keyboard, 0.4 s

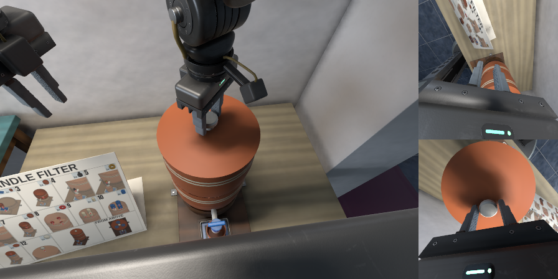R -1 316 251, 0 100 0, -54 0 -84, 45. L -262 246 230, 0 100 0, 37 0 93, 24. Base. Head -7 57. Camera 717, 0 84 54, 100 0 0

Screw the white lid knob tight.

R> q18 z2
